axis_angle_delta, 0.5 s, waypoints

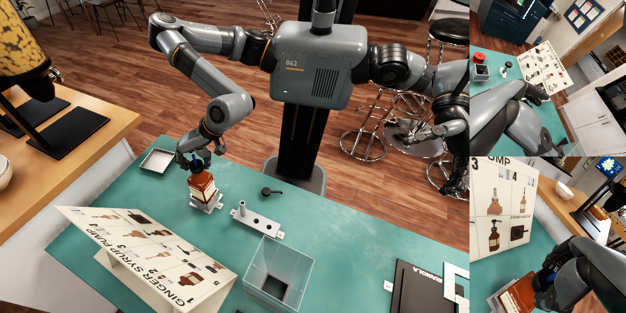R 513 -261 968, 0 -1 -100, 22 -98 1, 41, tips 17 17 123, 26 75 125, 6 75 125, -14 42 56. L 481 275 1127, 74 -62 -26, -53 -78 32, 96, tips 17 13 122, 29 -106 124, 6 -107 125, -18 -107 121. Base. Camera 886 31 1523, -60 -26 -76, -33 94 -6

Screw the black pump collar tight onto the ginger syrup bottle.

right position: -0.2 0.1 0.1; rotation: 0.00 0.00 1.00 55.9; gripper: 4.9; thumb: 0.0 -0.3 0.0; index: 0.1 0.5 0.0; middle: 0.0 0.4 0.0; ring: 0.0 -0.2 1.0
left position: -0.1 -0.1 0.0; rotation: 0.45 -0.82 0.36 0.1
base: 0.0 0.0 0.0
